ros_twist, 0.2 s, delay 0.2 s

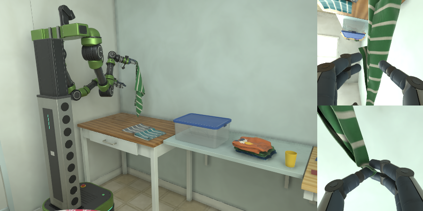R 660 -131 1375, 98 -11 -15, 16 92 35, 0, tips 0 -3 140, 12 7 145, -12 6 144. L 631 8 1146, 14 -93 -33, 99 15 0, 30, tips 0 24 145, 12 -23 147, -12 -23 146. Base. Camera -1059 -1561 1400, 81 55 -20, 56 -83 -2

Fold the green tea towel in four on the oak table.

right_twist: {linear: {x: 0.000, y: 0.000, z: 0.000}, angular: {x: 0.00, y: 0.00, z: 0.00}}
right_gripper: {position: 0.000}
right_thumb: {thumb_x: 0.000, thumb_y: 0.000, thumb_z: 0.000}
right_index: {index_x: 0.000, index_y: 0.000, index_z: 0.000}
right_middle: {middle_x: 0.000, middle_y: 0.000, middle_z: 0.000}
left_twist: {linear: {x: 0.000, y: 0.000, z: 0.000}, angular: {x: 0.00, y: 0.00, z: 0.00}}
left_gripper: {position: 0.030}
left_thumb: {thumb_x: 0.000, thumb_y: 0.000, thumb_z: 0.000}
left_index: {index_x: 0.000, index_y: 0.000, index_z: 0.000}
left_middle: {middle_x: 0.000, middle_y: 0.000, middle_z: 0.000}
cmd_vel: {linear: {x: 0.000, y: 0.000}, angular: {z: 0.00}}
